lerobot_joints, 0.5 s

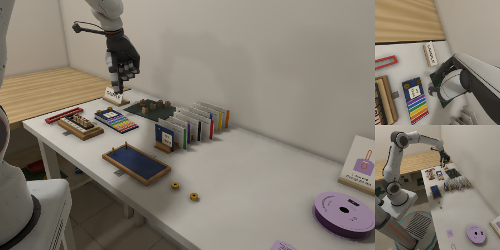R joints 18 31 85 -21 54 -19, 670 -202 104, -35 -5 -93, 92 -22 -33, 11, tips 29 42 177, 30 91 178, 8 57 91, -14 53 84, -30 53 77. Torso joints 523. Base. Camera -332 -272 444, 88 -17 -44, -17 -98 4
{"j1.pos": 17.5, "j2.pos": 30.6, "j3.pos": 85.0, "j4.pos": -20.6, "j5.pos": 54.2, "j6.pos": -18.6, "grip.pos": 8, "thumb_x.pos": 29.2, "thumb_y.pos": 41.7, "thumb_z.pos": 177.2, "index_x.pos": 29.9, "index_y.pos": 91.4, "index_z.pos": 178.2, "middle_x.pos": 7.6, "middle_y.pos": 57.4, "middle_z.pos": 90.8, "ring_x.pos": -13.7, "ring_y.pos": 53.3, "ring_z.pos": 83.6, "little_x.pos": -30.2, "little_y.pos": 53.4, "little_z.pos": 77.2, "t1.pos": 523.1, "forward.pos": 0.0, "left.pos": 0.0, "turn_left.pos": 0.0}

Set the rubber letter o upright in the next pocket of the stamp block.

{"j1.pos": 25.8, "j2.pos": 38.6, "j3.pos": 74.2, "j4.pos": 1.7, "j5.pos": 58.0, "j6.pos": -57.7, "grip.pos": 8, "thumb_x.pos": 29.5, "thumb_y.pos": 41.3, "thumb_z.pos": 177.3, "index_x.pos": 29.9, "index_y.pos": 91.2, "index_z.pos": 178.2, "middle_x.pos": 7.7, "middle_y.pos": 57.5, "middle_z.pos": 90.7, "ring_x.pos": -14.1, "ring_y.pos": 53.3, "ring_z.pos": 83.0, "little_x.pos": -29.4, "little_y.pos": 53.4, "little_z.pos": 77.5, "t1.pos": 523.1, "forward.pos": 0.0, "left.pos": 0.0, "turn_left.pos": 0.0}
